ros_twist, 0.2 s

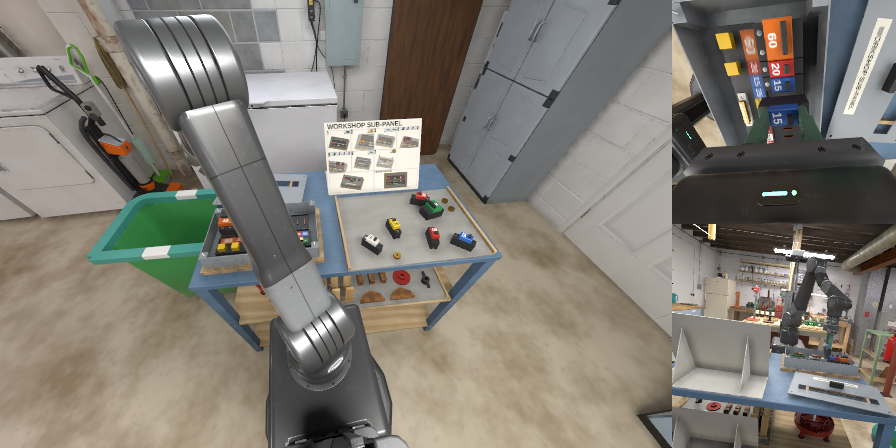R 518 178 146, 0 0 -100, 100 -6 0, 39. Camera -91 -13 667, 66 -12 -74, -18 -98 0

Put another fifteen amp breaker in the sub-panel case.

twist: {linear: {x: 0.004, y: 0.003, z: -0.030}, angular: {x: 0.00, y: 0.00, z: 0.00}}
gripper: {position: 0.000}
